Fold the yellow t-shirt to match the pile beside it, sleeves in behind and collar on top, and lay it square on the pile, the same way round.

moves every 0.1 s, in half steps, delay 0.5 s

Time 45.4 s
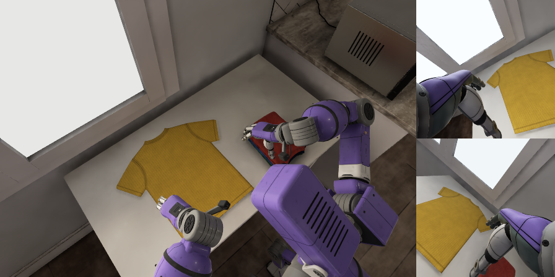C561 R543704355500600500424500566096t515488623i521606624m504606625r487607622e623684375 L479699296500600500575500434096t515512623i521394624m504394625r487393622e472679214

hold
B501498505
B502493517
B505486533
B507480548
B509475561
B511473566
B511472568
B510473565
B509477557
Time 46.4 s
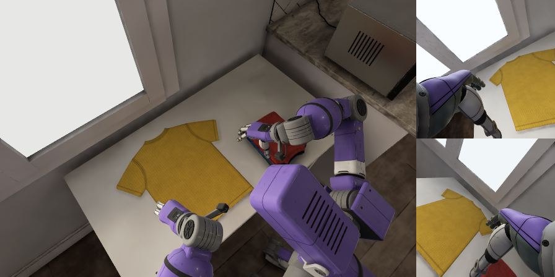C561 R535704355500600500419500558096t515488623i521606624m504606625r487607622e613684382 L477699290500600500581500442096t515512623i521394624m504394625r487393622e478679208

B507482545
B505488531
B502494514
hold
hold
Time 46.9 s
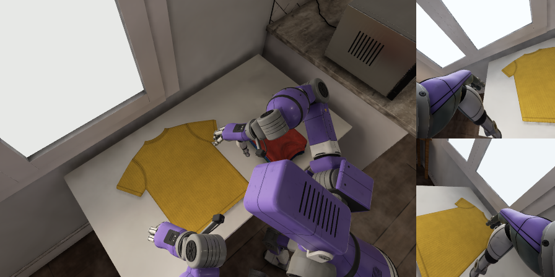C561 R516704354500600500407500537096t515488623i521606624m504606625r487607622e585684398 L475699276500600500593500463096t515512623i521394624m504394625r487393622e496679196

hold
hold
hold
hold
R499502507t500501501i500499501m500498500r500498500 L505504506t500499500i500501500m500502500r500502500
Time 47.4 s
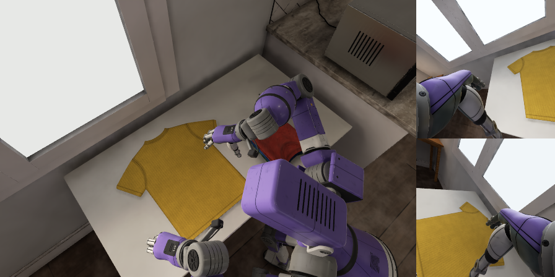C561 R512704352500600500405500532096t515488623i521606624m504606625r487607622e578684400 L475699272500600500595500468096t515512623i521394624m504394625r487393622e500679194

R499506516t500507501i500493501m500493500r500493500 L512510514t500493501i500507501m500507500r500507500
R498510528t500511501i500488501m500488500r500488500 L520516522500502500500t500489501i500512501m500512500r500512500
R499514534t500515501i500486501m500488500r500488500 L524520526t500485501i500514501m500512500r500512500
R499516543t500513500i500488500m500488500r500488500 L530526534500502500500t500487500i500512500m500512500r500512500
R495518549t500512500i500489500m500488500r500488500 L536530540500502500500t500488500i500511500m500512500r500512500
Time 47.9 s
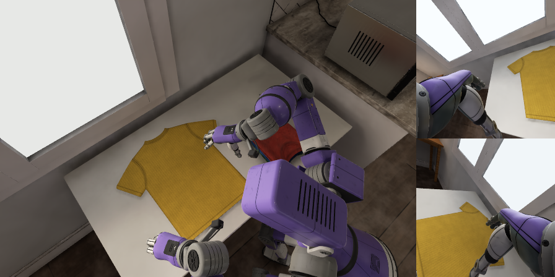C561 R511705352500600500405500532096t515488623i521605624m504606625r487606622e578684400 L475699273500600500595500468096t515512623i521395624m504394625r487394622e500679195

R495522558500502500500t500513500i500490500m500488500r500488500 L542536548500504500500t500487500i500511500m500512500r500512500
R495526563t500512500i500489500m500488500r500488500 L544540552500504500500t500488500i500512500m500512500r500512500
R495528567t500500499i500500499m500499500r500494500 L547540555500504500500t499500500i500500499m500501500r500506500e481490552
R494526565t500508499i500495499m500498499r500495500 L546540553500504500500t500492499i500504499m500502499r500506500e485488559
R496528564t499500500i500497500m500497500r500498500 L549542554t500500499i500503500m500503500r500502500
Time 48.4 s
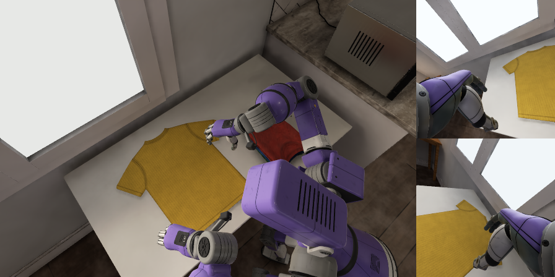C561 R511708362500600500405500532064t515508624i521585626m504587625r488587622e585689403 L482705281500600500594500467063t515492624i521415626m504413625r488413622e497679200

R495530563t500503500i500495500m500495500r500497500 L546542553502504499500t500496500r500503500
R495532563501502502500t500502500i500497500m500496500 L547542555t500498500i500503500m500504500
R494532559t501508499i500496499m500499499 L546542553500504500500t501492499i500504499m500502499
R494534556t502520496i500490498m500496499 L545542551499504498500t502480496i500511498m500505499
R494536556t500500501i500501500m500500501 L546544553500504500500t500499500i500500501m500501500e497504580
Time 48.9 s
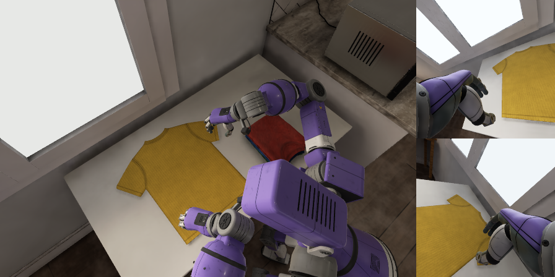C561 R509716380501600500405501532042t515519624i521575625m504577625r488575622e595695404 L495716295499600500593500464042t515481624i521425625m504423625r488425622e491677216

R494536555500502500500t500506499i500496500m500496500 L545544551500504500500t499507502m500500501e501506578
R493538553t499490502i500505502m500500501 L545542551i500495501m500499501e503512579
R492542551i500503501 L545544551502504499500e507516577
R493544548 L545546549502504499500e513516576
R493544544 L545546549500504500500
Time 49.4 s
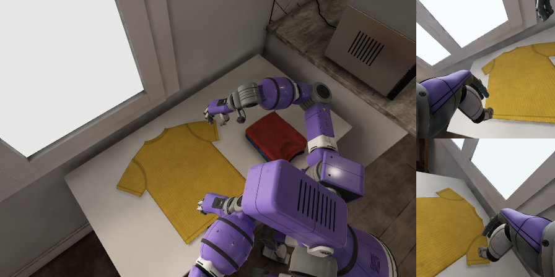C561 R507725396500600500406500533024t516531622i521568624m504572625r488573622e601699404 L507728310500600500592500460022t516468622i521433624m504429624r488427622e489678237

R492548542 L545546549500506500500
R491554540501502502500 L545548549502506499500
R491554536 L542548548502506499500
R490554534 L541548547500506500500
R491554531502502499500 L541546547500506500500e524554557
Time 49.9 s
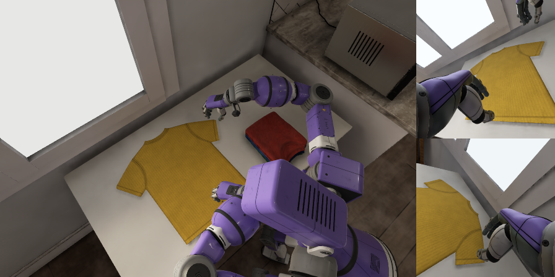C561 R505736409500600500406500534035t515522624i521572625m504572626r488573622e602701404 L519740324500600500590500457036t515478625i521428625m504427625r488427622e491682258

R492554529 L539544543502506499500e520578548
R492550524 L535540539502506499500e520572539
R492538520 L529532531501506502500e520554532
R495532516e491500500 L524528526e516548523
R497526513500502500500 L518522518500502500500e515538517
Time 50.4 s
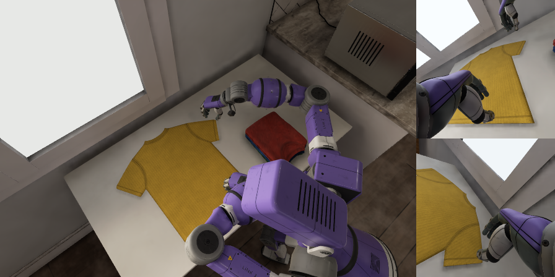C561 R503751419500600500406500535036t515522624i521572625m504572626r488573622e600704404 L531753337500600499588500452036t515478625i521428625m504427625r488427622e497692276

R495518509 L513516513e509532509
L506508508502502499500
L502502504
R500500500
hold
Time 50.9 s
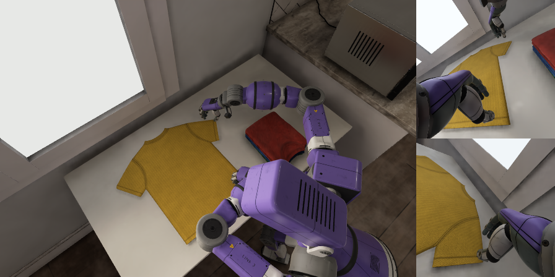C561 R501761424500600500407500536036t515522624i521572625m504572626r488573622e597705404 L538761345500600500586500449036t515478625i521428625m504427625r488427622e502707284

hold
R500504500 L500504500
R502508499 L500508500e502518499
R502514499 L502514499e504528500
R500516500 L502516499e504530498
R500518500 L500518500e504528498
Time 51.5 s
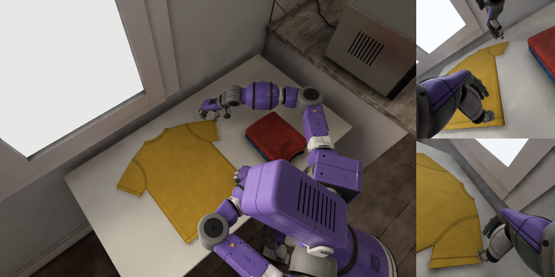C561 R501762425500600500407500536036t515522624i521572625m504572626r488573622e596705404 L539762346500600500585500448036t515478625i521428625m504427625r488427622e503709285

R502520499 L500520500e503528496
R502520499 L502520499e505528497
R502518499 L502518499e505528497
R502518499 L500520500e505528497
R503518501 L500520500e504526496
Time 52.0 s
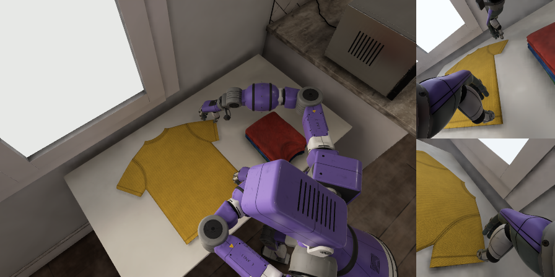C561 R501766425500600500407500536036t515522624i521572625m504572626r488573622e596706404 L539766346500600500585500448036t515478625i521428625m504427625r488427622e503716284

R500514500 L500514500e504522496
R500512500 L502510499e508522498
hold
hold
hold
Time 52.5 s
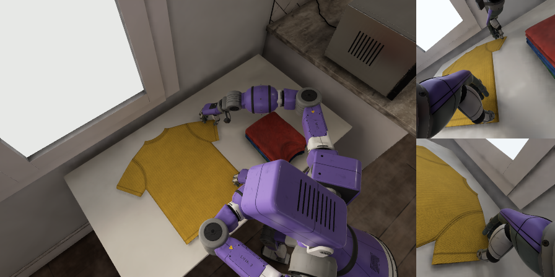C561 R501771425500600500407500536036t515522624i521572625m504572626r488573622e596707404 L539771346500600500585500448036t515478625i521428625m504427625r488427622e504723283

R500502500 L500502500e502508499
L500504500e505516497
R500504500 L500504500e507522496
L500504500e505518497
Le504512498
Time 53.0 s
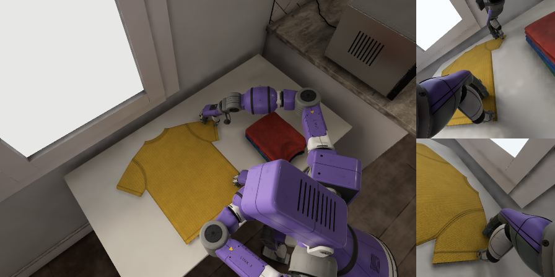C561 R501773425500600500407500536036t515522624i521572625m504572626r488573622e596707404 L540772346500600500586500448036t515478625i521428625m504427625r488427622e505726283

hold
hold
Lt500500499
Rt500503500i500497500m500497500r500497500 Lt500495500i500503500m500503500r500503500
R500504500502500504500t500506500i500495500m500494500r500495500 L496504502t500494500i500505500m500505500r500505500
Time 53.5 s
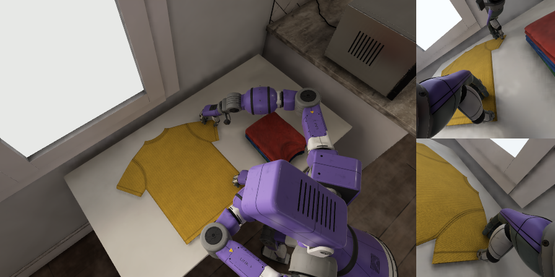C561 R501773425500600500407500536036t515522624i521572625m504572626r488573622e596707404 L540773346500600500586500448036t515478625i521428625m504427625r488427622e506730282

R498504501501500506500i500495500r500495500 L496504504i500505500m500505500r500505500
R497504504t500505500i500495500m500494500r500495500 L496504504t500495500i500505500m500505500r500505500
R496504504t500505500i500495500m500494500r500495500 L496504504t500495500i500505500m500505500r500505500
R495504503t500505500i500495500m500494500r500495500 L495504503t500495500i500505500m500505500r500505500
R495504503t500505500i500494500m500494500r500495500 L495504503t501495500i500506500m500505500r500505500
R495504503t500505500i500494500m500494500r500495500 L495504503t501495500i500506500m500505500r500505500
R493504504t500505500i500494500m500494500r500495500 L495504503t500495500i500506500m500505500r500505500
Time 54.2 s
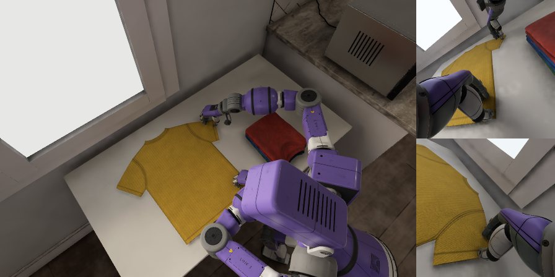C561 R501773425498600501407498536026t515526624i521567625m504567626r488568622e596707404 L539773347500600500586500448026t515474624i521432625m504432625r488432622e506730282

Rt500506500i500494500m500494500r500495500 L495504503t500495500i500506500m500505500r500505500
R495506503t500506500i500494500m500494500r500494500 L496506504t500494500i500507500m500505500r500505500
R495506503t500506499i500493499m500494499r500494500 L496506504t500494500i500507500m500505500r500505500
R495506503t500507499i500493498m500494499r500494500 L495506503t500494500i500507499m500506500r500506500
Rt500506499i500494498r500494500 Lt501492499i500507498m500506500r500506500
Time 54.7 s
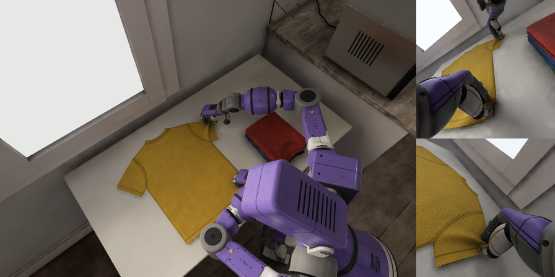C561 R500773425498600501407498536011t515532625i521559626m504557626r488560622e595708404 L538773347500600500586500448012t515467625i521440626m504440625r488440622e505730281

Rt501514495i499493497m500496497r500495500 Lt501496498m500506499r500506500
R498506501t503527489i498486494m501492495 L498506501t501494498i500504499m500502499
Rt505536483i498481491m501489494 Lt502481493i499510496m500504497
Lt503469488i498516493m501507496
Rt505534483 Lt505461481i497520490m501510494
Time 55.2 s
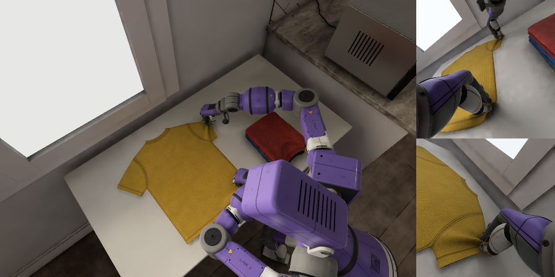C561 R498773426498600500407498536000t515536625i521551625m504550626r488551622e594708404 L537773348500600501585500448000t514463626i521448626m504447626r488448622e505729281

Rt505534483 Lm501509495
Ri499480491
Lt505463482
Rt505534483
hold
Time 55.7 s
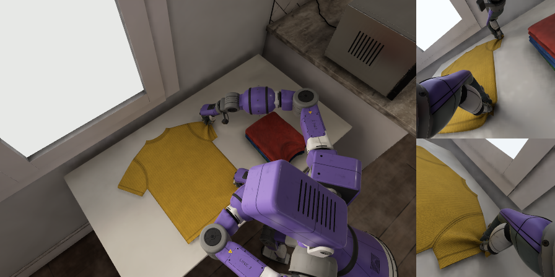C561 R498773426498600500407498536000t514538625i520550625m502548625r488547622e594708404 L536773348500600500585500448000t514463626i520450625m504450625r487453622e505729281

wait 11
R498492501500502496500 L500496500500502500500
R497480499501504493500 L499490498501504497500
R494472496502504495500 L497486499503504496500
R493470495503504496500 L496484497504504496500
R492470493503504496500 L498486496504506496500
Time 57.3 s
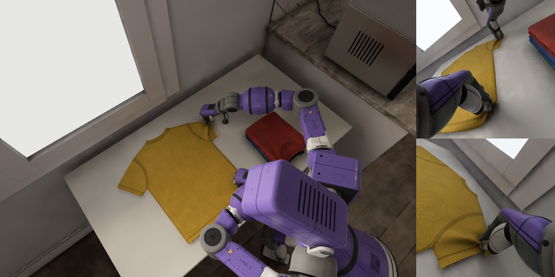C561 R498773426498600501407497536000t514539625i521549625m502547625r488547622e594708404 L536773348500600500585500448000t514462625i522449626m505450625r488453622e505729281

R489468492 L496488497503506496500
R488468490501502497500 L496488496503504496500
R486470489503504496500 L495488494503504496500
R483468488503504496500 L493488495503504496500
R482468487503504496500 L491488495503506496500
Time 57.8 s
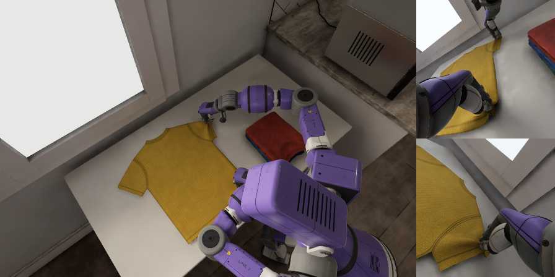C561 R497767425502600502408501539000t515539625i521549625m502547625r488547622e592706404 L536770348503600503584499445000t514461625i522449626m505450625r488453622e503729279

R481470485504504498500 L490488494503506496500
R481472485504504498500 L491490491504504496500e486492480
R479472484501504497500 L491490491504504496500
R478474482501504497500 L489490492503504496500
R475476481503504496500 L489490492503506496500
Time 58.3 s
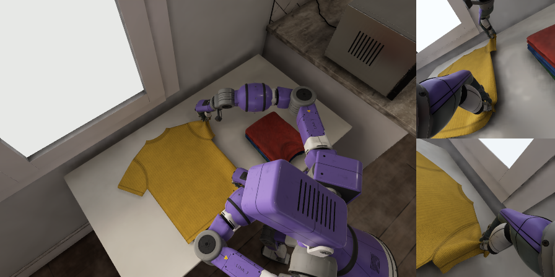C561 R494758422505600504409503542000t515539625i521549625m502547625r488547622e588705404 L535766347506600505581498441000t514461625i522449626m505450625r488453622e500728275

R477478480 L489492492504504498500
R485486487502502499500 L494496496502502499500
hold
R500500500 L500500500
R500500500
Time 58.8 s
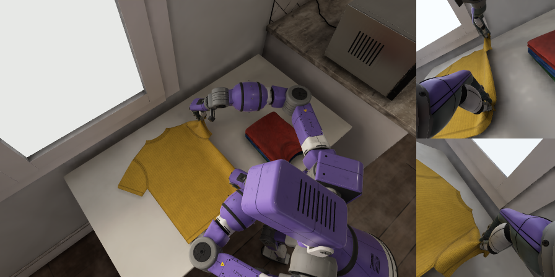C561 R488751418507600505411504546000t515539625i521549625m502547625r488547622e581703403 L532763345510599508578497438000t514461625i522449626m505450625r488453622e496727269

hold
hold
hold
R488492490502502499500 L496496496501502497500
R475484481 L489494492503506496500
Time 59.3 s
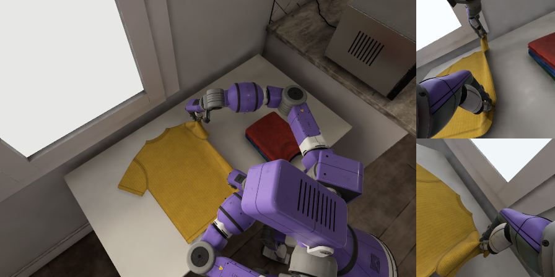C561 R486749416508599507412504547000t515539625i521549625m502547625r488547622e579702403 L531763344511599509577497437000t515461625i522449626m505450625r488453622e495727268

R468480476503504496500 L486494489504506496500
R468482476503504496500 L486494489504506496500
R467486474504504498500 L488494488505504497500
R467490474504504498500e462486487 L488494488505504497500
R467494474503504496500 L486496489504506496500
R467494474503504496500 L483498488503506496500
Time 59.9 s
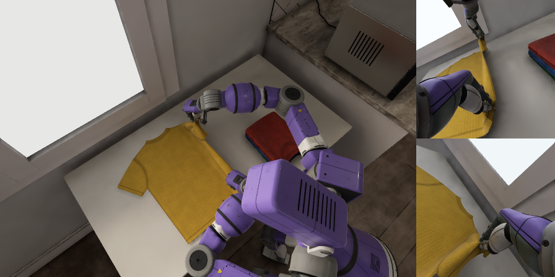C561 R481746412510599507413505549000t515539625i521549625m502547625r488547622e574701402 L529762342513599510575497434000t515461625i522449626m505450625r488453622e494727264

R467498474504504498500 L485498487503504496500
R467500474504504498500 L488500488504504496500
R467504474504504498500 L486500489505506497500
R467508474504504498500 L486502489504506498500e491494469
R470512475504504498500 L486502489503504496500e494496470
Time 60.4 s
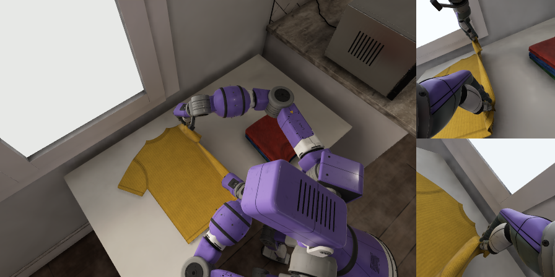C561 R473743405513599510415506552000t515539625i521550625m502547625r488547622e563698398 L526760339517598514572497431000t515461625i522449626m505450625r488453622e491728256

R470514475504504498500 L486504489504504496500
R471516477504504498500 L488504488505504497500
R471518477503504496500 L488506488505506497500
R471520478504504498500 L488506490504506496500
R474522479504504498500 L487506491503504496500
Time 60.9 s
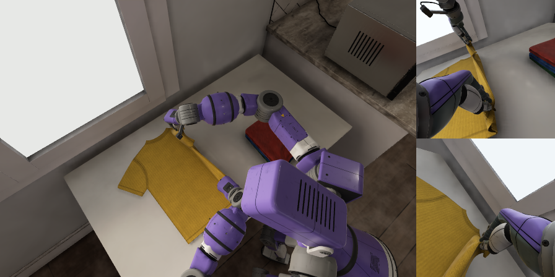C561 R464745398515598512417506555000t515539625i521550625m502547625r488547622e552698392 L522760337520597516569498427000t515461625i522449626m505450625r488453622e489728247

R474526479504504498500 L489508492504504498500
R476526483502504499500 L489508492505504497500
R478528482502504499500 L491510491505506497500
R480528483504504498500 L492510493504506496500
R481530485504504498500 L492510493504504496500
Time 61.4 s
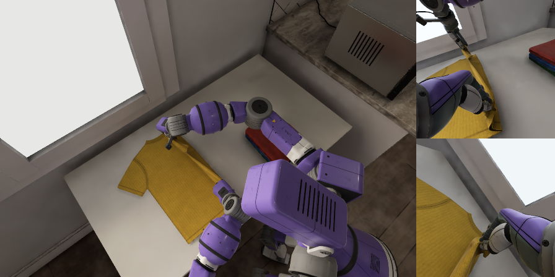C561 R456750392518597514419506559000t515539625i521550625m502547625r488547622e542699386 L519762334524595519565499424000t515461625i522449626m505450625r488453622e489729239

R483528488504504498500 L491510495505504497500
R492518493
L499502498
hold
hold
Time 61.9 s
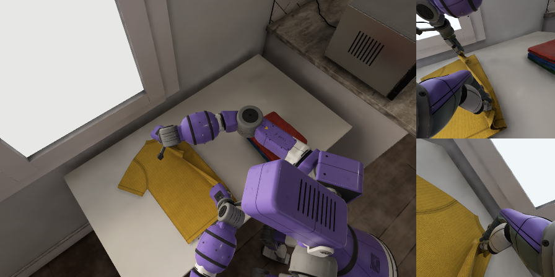C561 R451757388520597516422506562000t515539625i521550625m502547625r488547622e535703378 L517764332528593522562500421000t515460625i522449626m505450625r488453622e490732232

hold
hold
R502496504 L501498502498500501500
R507490505498498501500 L504498504
R512486510 L507496505496498502500
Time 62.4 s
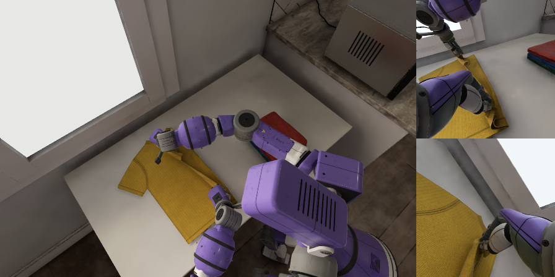C561 R450760387521596517422506563000t515539625i521550625m502547625r488547622e534704377 L516765331528593523561501421000t515460625i522449626m505450625r488453622e490732230

R516482514498498501500 L508494507496496502500
R521476516496498502500 L511492508496494504500
R525470519496496502500 L513492509496494504500
R529468522496496502500 L514492511494494505500
R529470523495496503500 L512492512494496505500
R529472523496496504500 L514492511494496505500
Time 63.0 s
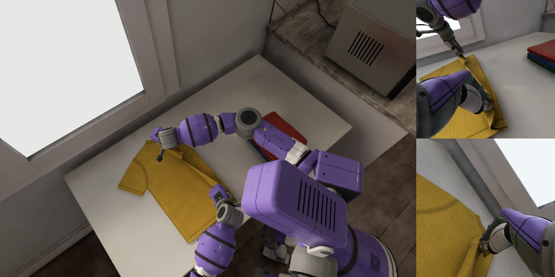C561 R452757389520597516421506561000t515539625i521550625m502547625r488547622e536703380 L517764332527594522562500422000t515460625i522449626m505450625r488453622e490732234

R529472523497496504500 L514494511495494503500
R530474525496496502500 L514494511495492503500
R530478525496496502500 L515494513495494503500e502486539
R533480526496496502500 L518494513494494505500
R533484526496496502500 L517496512494492505500
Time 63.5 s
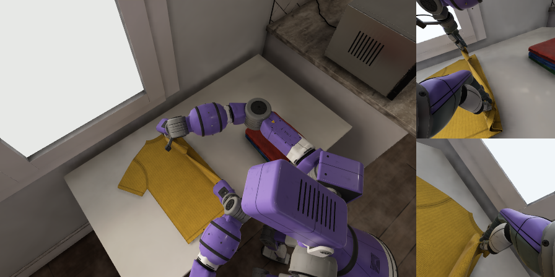C561 R459749394516598513419505558000t515539625i521550625m502547625r488547622e546699388 L520762335522596518566499425000t515460625i522449626m505450625r488453622e489730243

R533488526495496503500 L515498513496492504500
R533494526496496502500 L515500513495494503500
R533500526496496502500 L518502513495494503500
R534506528496496502500 L518504513496494504500
R534512528496496502500 L516506514496494504500
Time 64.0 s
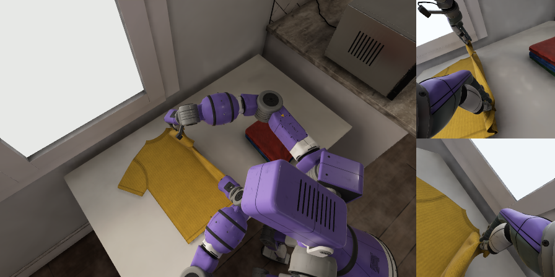C561 R468743401513598511416505555000t514539625i521550625m502547625r488547622e556698395 L524761338517597514571498430000t514460625i522449626m505450625r488453622e490728253

R529516523498496501500 L515508513497494504500
R527516522498496501500 L514508511497496504500
R522512518 L513506509497496504500
R518510513499498503500 L508504507e504486516
R512508510 L504504504498498501500e499482512
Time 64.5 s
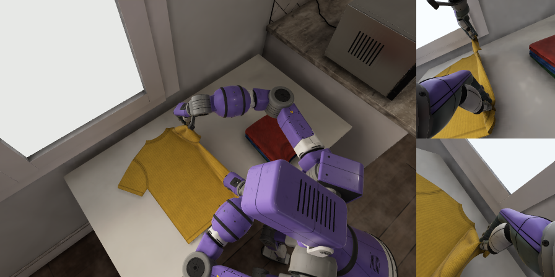C561 R476744408511599508414505551000t514539625i521549625m502547625r488547622e567699400 L529762342513599511575497434000t514460625i522449626m505450625r488453622e493727262

R506504504
hold
hold
hold
hold
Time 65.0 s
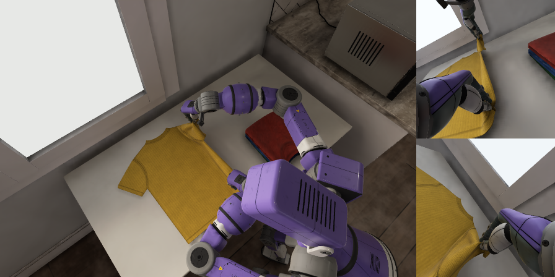C561 R482747413509599508413504549000t514539625i521549625m502547625r488547622e574701402 L531763344511599509577498437000t514460625i522449626m505450625r488453622e495725268

hold
hold
hold
hold
hold
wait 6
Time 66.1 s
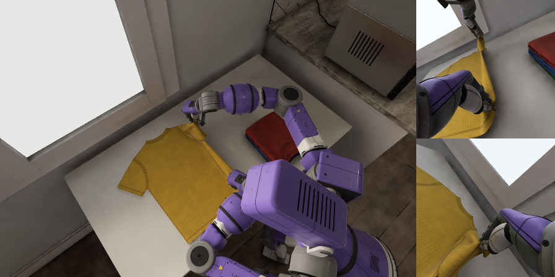C561 R482747413509599508413504549000t514539625i521549625m502547625r488547622e574701402 L531763344511599509577497437000t514460625i522449626m505450625r488453622e495725268

hold
R497500499
R494500496 L497502499501500497500
R489500492501502497500 L496502496503502496500
R486500489 L493500495504502496500
R482500487504502498500 L492500493506504495500
R481500485504502498500 L491502491507504492500
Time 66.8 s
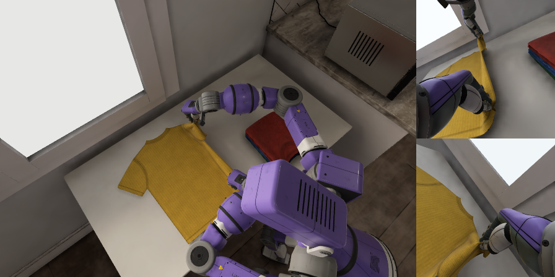C561 R482747413509599508413504549000t514539625i521549625m502547625r488547622e574701402 L531763344511599509577497437000t514460625i522449626m505450625r488453622e495725268

R478502482503502496500 L488504490507504492500
R475502481503502496500 L487504491507504492500
R474504479503504496500 L488502490509504491500
R475506481504504498500 L488502490509504491500
R477508480505504497500e466492486 L488504490509506491500
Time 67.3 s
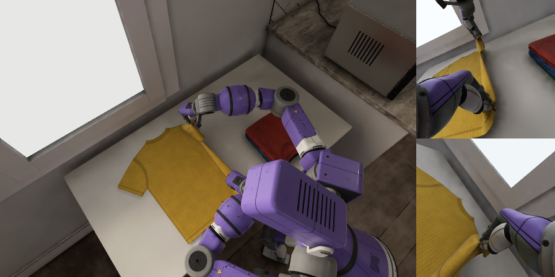C561 R479747410511599509414505550000t514539625i521549625m502547625r488547622e569701401 L530764343515598512576497435000t514460625i522449626m505450625r488453622e493727262

R477510480505504497500 L488504490509506491500
R474510479504504498500 L488504490509506491500
R475514481503504496500 L489506492509506491500
R478516482503504496500 L490506494510506493500
R478520482504506498500 L490506494510506493500
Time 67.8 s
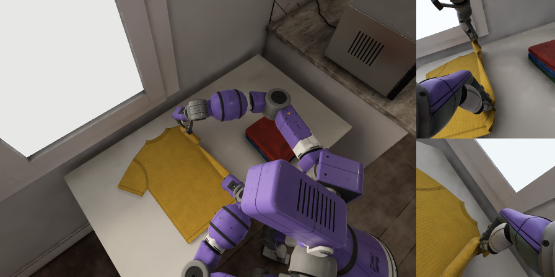C561 R472748405514598511415506553000t514539625i521550625m502547625r488547622e560700397 L527764340523595519573496432000t514460625i522449626m505450625r488453622e491731251

R477522480505506497500 L492506493508506494500
R475524481505506497500 L492506493508506494500
R476524483504504498500 L492506493509506496500
R478526482504504498500 L490506494507506496500e499500471
R478528482504506498500 L493504495507506496500e498498474
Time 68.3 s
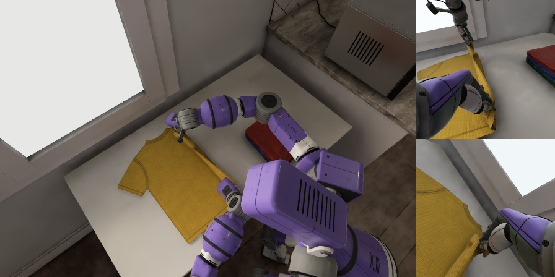C561 R466752400518597514418507557000t514539625i521550625m502547625r488547622e552701392 L525765339531591526568497427000t514460625i522449626m505450625r488453622e491734241

R478528482504506498500 L493504495509506496500
R478528482504504498500 L493506495507506496500
R478526482504504498500 L491506495505506497500
R479524484504504498500 L493506495506506499500
R481522485502504499500 L495506494506506499500
